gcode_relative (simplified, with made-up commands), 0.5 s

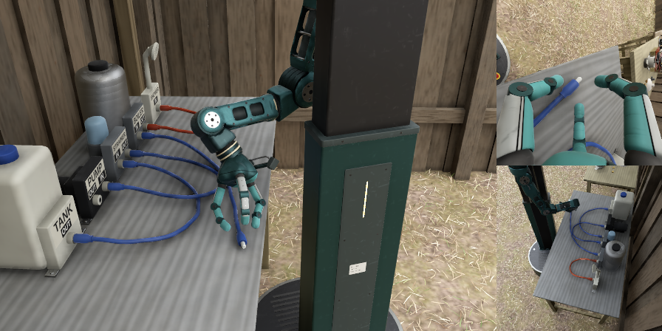R -162 296 52, -73 9 -68, -30 85 43, 58, tips 0 -38 152, 32 18 152, -32 19 153. Base. Camera -1008 478 686, 85 -20 -49, -25 -97 -3

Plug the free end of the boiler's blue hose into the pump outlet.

G91 G1 X4.6 Y4.3 Z-31.8 A-3.6 B1.2 C-0.6 S30.1
M100 (thumb) 0.0 14.7 0.0
M100 (index) -11.5 -7.0 -0.1
M100 (middle) 14.3 -7.9 0.0
